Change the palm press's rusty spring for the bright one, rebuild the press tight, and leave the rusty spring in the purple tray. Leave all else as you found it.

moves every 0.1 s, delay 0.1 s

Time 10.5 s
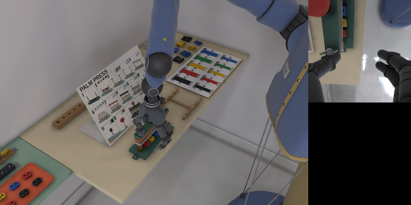C541 R497753489500600500582501443082t500446676i515550678m485550678e518604576

R499498526
R486499520
R477499511e500503507
R474499497t500497501e497503494
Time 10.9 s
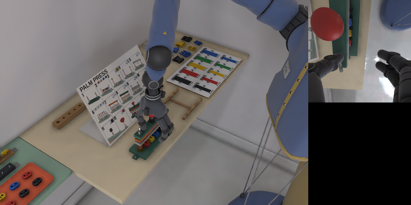C541 R495753498500600500582500443076t500451676i515550678m485550678e519604585

R478498485t500496501e495503485
R489499477t500496500e493505480
R501498473e494504480
R514498477e496502485
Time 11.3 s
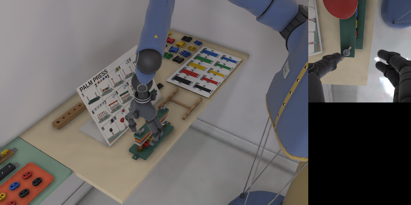C541 R488753492500600500582500442082t500446677i515550678m485550678e518605580

R524499486e498502493
R527499499t500503500e501499505
R524499511t500504500e503499514
R515499521t500505500e504500522
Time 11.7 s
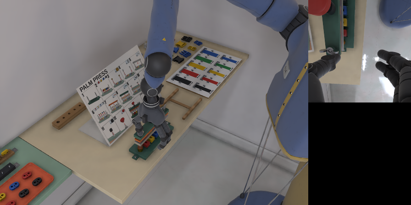C541 R496753488500600500582501443082t500445677i515550678m485550678e517604576

R504499526e505500525
R490499524e504501520
R479499515e501503512
R474499501t500497500e497505499
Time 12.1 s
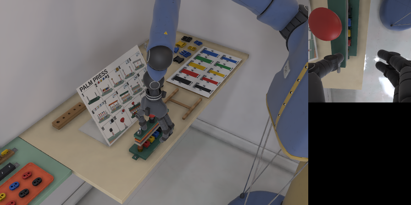C541 R496753498500600500582500443076t500452676i515550678m485550678e520603584

R476499489t500496500e495505488
R485498478t500495500e494504481
R496498473e494504479
R506498478e495503485
